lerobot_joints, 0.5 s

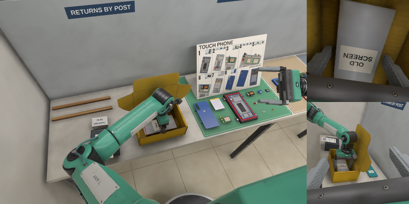R joints -2 32 17 131 -73 68 -69, 445 -229 1159, 36 93 -7, 85 -30 43, 110. L joints 51 29 -72 96 -124 91 -28, 550 110 844, 0 0 -100, -100 0 0, 92. Torso joints 721. Base. Camera 133 290 1642, 56 -19 -81, -27 -96 4
{"right_j1.pos": -1.7, "right_j2.pos": 32.4, "right_j3.pos": 17.2, "right_j4.pos": 130.8, "right_j5.pos": -73.1, "right_j6.pos": 68.0, "right_j7.pos": -69.0, "right_grip.pos": 100, "left_j1.pos": 51.4, "left_j2.pos": 29.0, "left_j3.pos": -72.1, "left_j4.pos": 96.0, "left_j5.pos": -123.6, "left_j6.pos": 90.5, "left_j7.pos": -28.4, "left_grip.pos": 84, "t1.pos": 720.9, "forward.pos": 0.0, "left.pos": 0.0, "turn_left.pos": 0.0}

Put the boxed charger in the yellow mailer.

{"right_j1.pos": -1.7, "right_j2.pos": 32.4, "right_j3.pos": 17.2, "right_j4.pos": 130.8, "right_j5.pos": -73.1, "right_j6.pos": 68.0, "right_j7.pos": -69.0, "right_grip.pos": 100, "left_j1.pos": 55.3, "left_j2.pos": 30.0, "left_j3.pos": -69.9, "left_j4.pos": 100.8, "left_j5.pos": -119.4, "left_j6.pos": 96.2, "left_j7.pos": -26.0, "left_grip.pos": 84, "t1.pos": 720.9, "forward.pos": 0.0, "left.pos": 0.1, "turn_left.pos": 0.0}
